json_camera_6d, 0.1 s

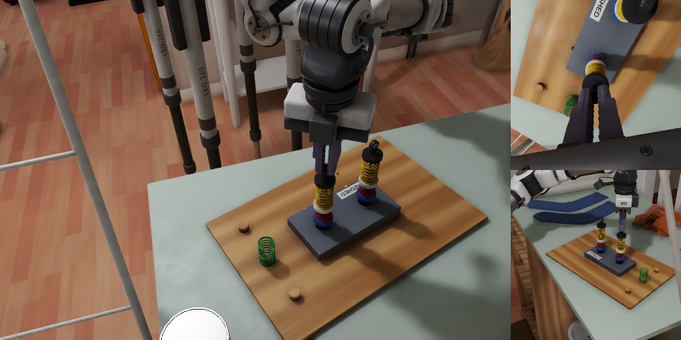R 104 -9 633, 7 70 71, 94 19 -29, 7. Base. Camera 624, -8 -70 -71
{"arm": {"position": [0.104, -0.009, 0.633], "rotation": [0.341, -0.683, 0.645, 0.937, 0.194, -0.290], "gripper": 0.007}, "base": [0.000, 0.000, 0.000]}

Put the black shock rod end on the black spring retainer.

{"arm": {"position": [0.105, -0.008, 0.633], "rotation": [0.342, -0.682, 0.646, 0.937, 0.194, -0.292], "gripper": 0.020}, "base": [0.000, 0.000, 0.000]}
